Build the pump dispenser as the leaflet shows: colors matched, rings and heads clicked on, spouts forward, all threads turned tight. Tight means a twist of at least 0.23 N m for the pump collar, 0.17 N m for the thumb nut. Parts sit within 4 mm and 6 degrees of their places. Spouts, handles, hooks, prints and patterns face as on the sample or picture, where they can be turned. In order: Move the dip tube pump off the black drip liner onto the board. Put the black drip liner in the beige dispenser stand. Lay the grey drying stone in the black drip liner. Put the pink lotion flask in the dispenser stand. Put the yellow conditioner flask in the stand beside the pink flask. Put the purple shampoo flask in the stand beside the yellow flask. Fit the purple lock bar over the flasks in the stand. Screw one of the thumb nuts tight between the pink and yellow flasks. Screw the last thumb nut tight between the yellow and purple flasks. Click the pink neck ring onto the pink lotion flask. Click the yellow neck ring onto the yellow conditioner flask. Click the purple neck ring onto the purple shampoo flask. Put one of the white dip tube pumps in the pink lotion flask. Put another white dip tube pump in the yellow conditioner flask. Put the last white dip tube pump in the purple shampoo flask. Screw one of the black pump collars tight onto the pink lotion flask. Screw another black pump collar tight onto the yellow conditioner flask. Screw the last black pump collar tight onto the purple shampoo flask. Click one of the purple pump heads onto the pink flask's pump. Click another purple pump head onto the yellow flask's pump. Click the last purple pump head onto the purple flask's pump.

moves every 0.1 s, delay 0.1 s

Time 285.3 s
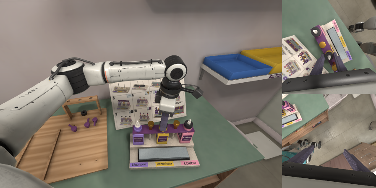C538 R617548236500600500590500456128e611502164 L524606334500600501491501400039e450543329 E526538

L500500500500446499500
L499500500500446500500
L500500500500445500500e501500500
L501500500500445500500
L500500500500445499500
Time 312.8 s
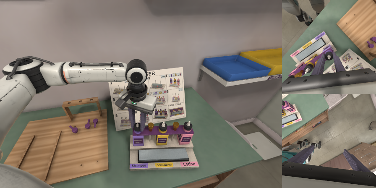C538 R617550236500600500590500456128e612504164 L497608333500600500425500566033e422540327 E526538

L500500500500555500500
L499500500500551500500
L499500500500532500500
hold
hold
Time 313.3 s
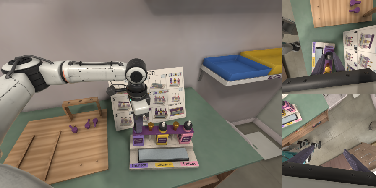C538 R617550236500600500590500456128e612504164 L497608333500600500474500597033e422540327 E526538

hold
L500500500500499500510
L500500500500495500507
L499500500500477500500e500498500
L499500500500458500500
L500500500500449500500
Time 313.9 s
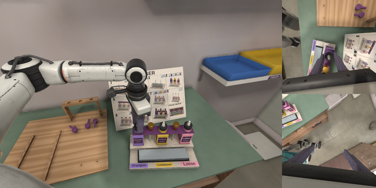C538 R617550236500600500590500456128e612504164 L496608333500600500436500577040e422540327 E526538

L501500500500447500500e499500500
L501500500500447500500
L500500500500448500500
L500500500500448500500e499499500
L500500500500447500500
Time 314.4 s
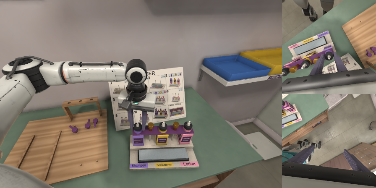C538 R617551236500600500590500456128e612504164 L497608333500600500400500500040e422540327 E526538

L500500500500447500500
L500500500500448500500
L500500500500448500500e499498500
L500500500500447500500
L500500500500447500500
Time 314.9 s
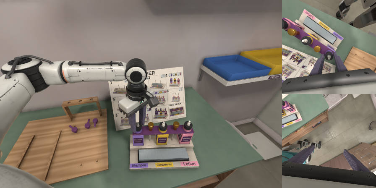C538 R617550236500600500590500456128e612504164 L497608333500600500454500411040e422540327 E526538

L500500500500448500500
L500500500500448500500
L500500500500447500500e500500500
L500500500500447500500
L500500500500448500500
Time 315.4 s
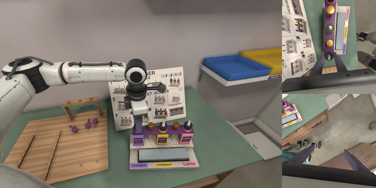C538 R617551236500600500590500456128e612504164 L497608333500600500540500408040e422541327 E526538

L500500500500448500500e499500500
L500500500500447500500
L500500500500447500500
L500500500500448500500e499500500
L500500500500448500500
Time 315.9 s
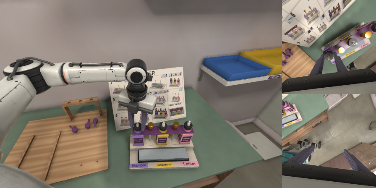C538 R617550236500600500590500456128e612504164 L497608333500600500598500482040e422541327 E526538

L500500500500447499500
L500500500500447499500
L500500499500448500500e499499500
L500500500500448500500
L500500500500451500500
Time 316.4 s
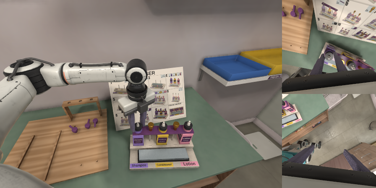C538 R617551236500600500590500456128e612504164 L497608333500600500563500578040e422542327 E526538

L500501500500469500500
L500500500500489499500
hold
hold
L500500500500503500479
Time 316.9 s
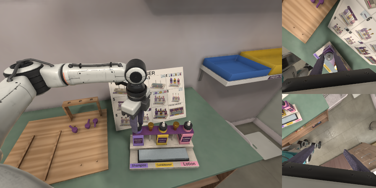C538 R617550236500600500590500456128e612504164 L497608333500600500548500588040e422543327 E526538

L500500500500509500500
L500500500500526500500
L500500500500543501500e502495501
L500500500500551501500
L500500500500552500500
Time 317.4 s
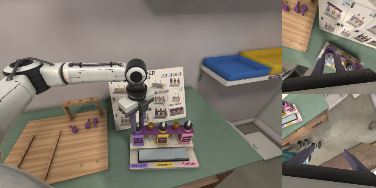C538 R617550236500600500590500456128e612504164 L497608333500600500587500549033e422541327 E526538

L500500500500552500500
L500500499500552501500
L500500499500552501500e502497501
L500500499500552500500
L499500500500553501500
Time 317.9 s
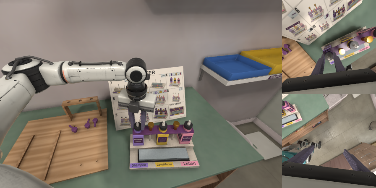C538 R617549236500600500590500456128e612503164 L497607333500600500590500456033e422540327 E526538

L499500500500553501500
L499500500500552500500e501496500
L499500500500552501500
L499500500501552501500
L499500500501552500500
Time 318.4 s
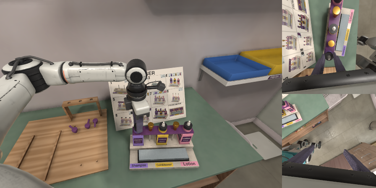C538 R617550236500600500590500456128e612504164 L497608333500600500503500400033e422541327 E526538

L499500500500552500500
L499500500501552500500e500497500
L499500500501552500500
L499500500500552500500
L499500501501552500500
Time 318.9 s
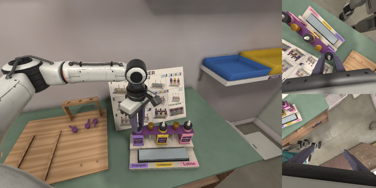C538 R617550236500600500590500456128e612504164 L497608333500600499419500441033e422541327 E526538

L499500501501552500500
L499500501500553500500e499496500
L499500501501553500500
L500500501501552500500
L500500501500552500500
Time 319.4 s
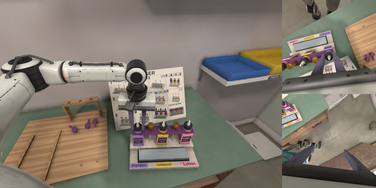C538 R617550236500600500590500456128e612504164 L497609333500600500406500535033e422540327 E526538

L500500501500552500500
L500500501500552500500e499497500
L500500501500552500500
L500500501500549500500
L500500500500531500500
